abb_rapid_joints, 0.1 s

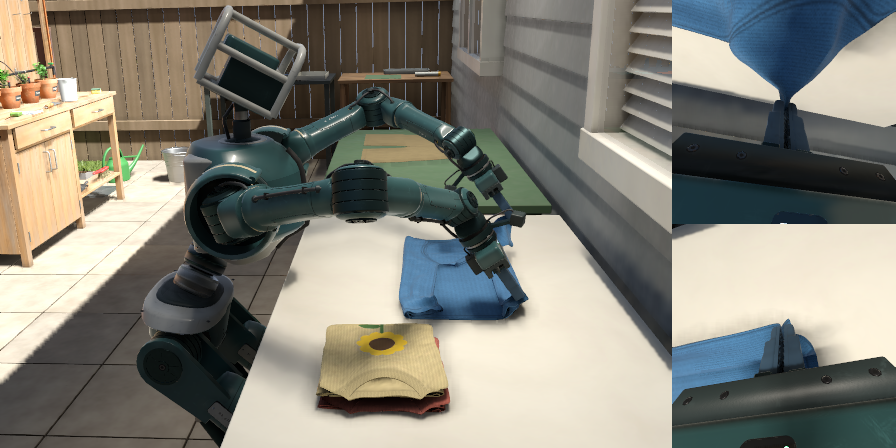R joints 111 36 -119 99 -110 57 -107, 588 -166 845, 57 0 -82, 0 -100 0, 3. L joints 116 32 -118 91 -100 57 -117, 622 162 908, 59 -2 -81, 1 100 -1, 3. Torso joints 247. Base. Camera 355 -1453 1387, -9 95 -30, 100 8 -3
T_ROB_R: MoveAbsJ [110.7,35.6,-118.7,99.3,-110.0,56.8,-107.2], vmax, fine, tool0;
T_ROB_R: g_MoveTo 3.3;
T_ROB_L: MoveAbsJ [116.0,32.5,-117.7,90.6,-99.8,56.6,-117.3], vmax, fine, tool0;
T_ROB_L: g_MoveTo 3.4;
Set_torso [246.7];
Set_base [0.0,0.0,0.0];

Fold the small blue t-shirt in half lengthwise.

T_ROB_R: MoveAbsJ [111.6,36.0,-120.0,101.5,-112.5,56.5,-104.5], vmax, fine, tool0;
T_ROB_R: g_MoveTo 1.6;
T_ROB_L: MoveAbsJ [116.9,34.0,-118.4,94.6,-103.1,56.2,-113.5], vmax, fine, tool0;
T_ROB_L: g_MoveTo 1.4;
Set_torso [247.9];
Set_base [0.2,0.0,0.0];
